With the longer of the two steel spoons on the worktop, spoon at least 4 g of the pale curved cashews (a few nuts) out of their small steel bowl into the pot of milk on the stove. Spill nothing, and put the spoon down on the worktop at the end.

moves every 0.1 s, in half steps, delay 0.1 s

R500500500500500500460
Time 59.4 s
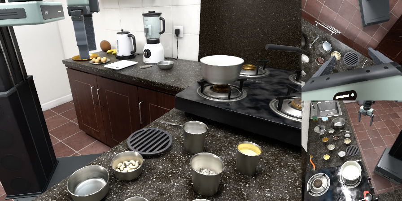C524 R453532404500600500490500600110e437465423

R513500505499504497460
R533500510498508492460
R557498517496514484500
R579496523494518478500
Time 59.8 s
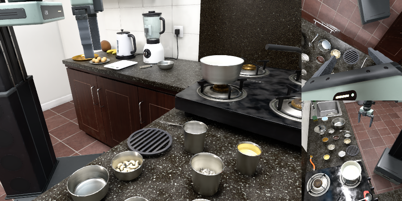C524 R458532405504600499495502600105e439465424

R591492527493522475460
R593490526494522474470
R591486523493522473500
R588484519493524473500
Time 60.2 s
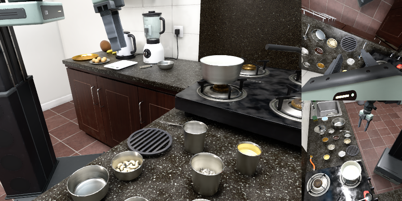C524 R477530411520598492512506599049e445465433

R588480519493524473500
R588476516493522473500
R582474515494522474500
R578472513493522475500
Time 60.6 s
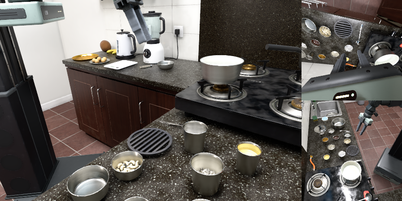C524 R496526414536591481530507595040e452465442

R579468511492522474500
R575466511493522473500
R568466509493524473500
R565464507493522473500
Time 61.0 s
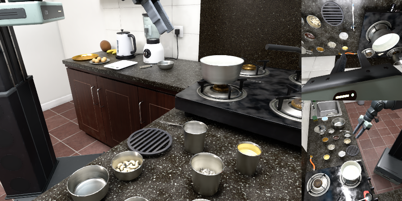C524 R513520417549582469547505588040e459465450

R556466507492518477500
R541472505496514484500
R524482502497510489500
R509492501499504495500
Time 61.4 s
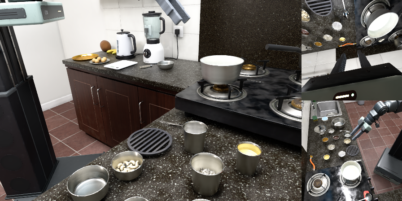C524 R524514418555573459559500581040e465465458

hold
hold
hold
R500500500
R500506500e500506500
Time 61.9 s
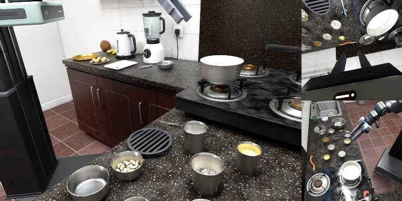C524 R524513418556572458560500580040e465465459

R500516500e500516500
R500524500e500524500
R500530500e500530500
R500538500e500536500
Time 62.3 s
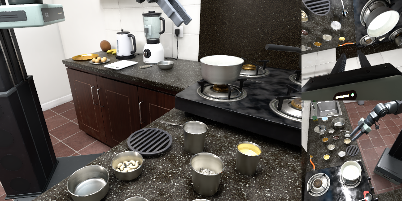C524 R524516418556572458560500580040e465468459

R500544500e501542498
R500550500e504544498
R500556500e507544495
R500554500e505544496
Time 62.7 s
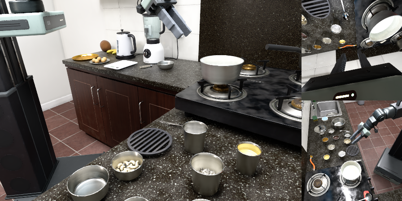C524 R524525418556572459560500580040e465477458

R500552500e503544499
R500548500e500542500
R500550500e501544498
R500550500e501544498
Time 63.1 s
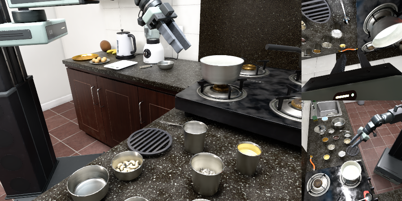C524 R524536418555573459560500580040e466487458

R500550500e501542498
R500550500e500544500
R500550500e500544500
R500550500e500544500
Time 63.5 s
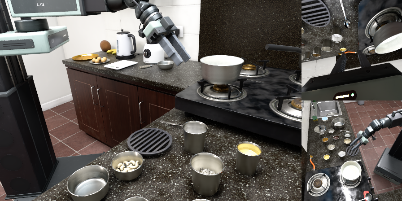C524 R524546418555573459560500580040e466497458

R499550502e501544498
R500550500e501542498
R500550500e503542499
R500548500e500544500
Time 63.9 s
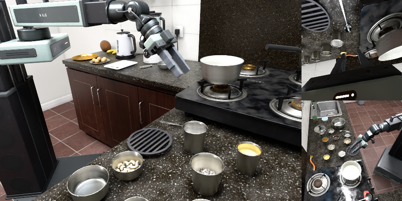C524 R524556418555573459560500580040e466507458

R500548500e500542500
R500552500e503544499
R500550500e501544498
R500548500e500544500
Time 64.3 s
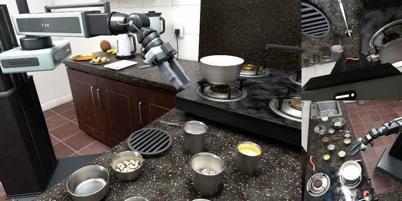C524 R524566418555573459560500580040e466517458

R500550500e501544498
R500552500e501544498
R500550500e500544500
R500550500e500544500
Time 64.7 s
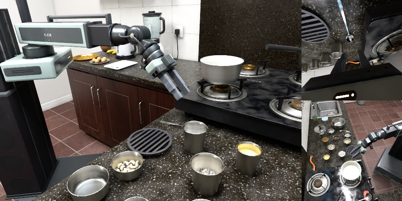C524 R524576418555573459560500580040e466527458

R500548500e500544500
R500550500e500544500
R500548500e500544500
R500544500e497544501
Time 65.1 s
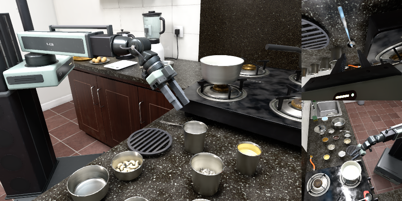C524 R524586418555573459560500580040e466537458

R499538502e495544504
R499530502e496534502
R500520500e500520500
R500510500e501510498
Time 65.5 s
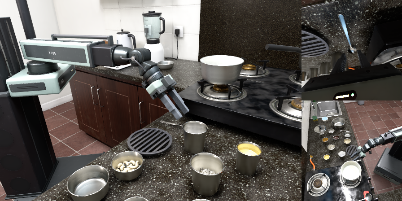C524 R524594418556572458560500580040e465546459

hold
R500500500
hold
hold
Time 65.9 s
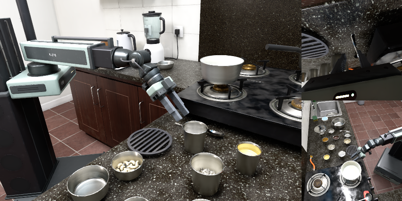C524 R524596418556572458560500580040e465548459

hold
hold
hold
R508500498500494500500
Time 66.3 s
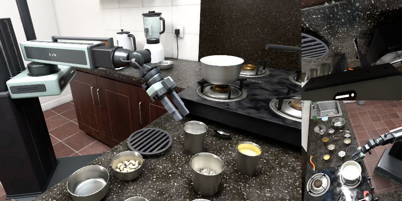C524 R524596418556572458560500580040e465547459

R516498496500488500500
R524498495500480500500
R530498496500474500500
R531500495500472500500
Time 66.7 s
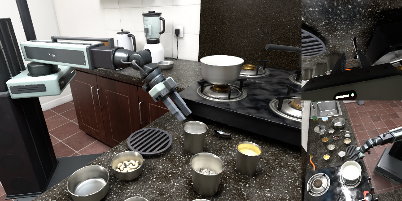C524 R528596418559572464552500585040e466548455

R528500495500472500500
R522498499500478500500
R514498499501484498500
R507498500
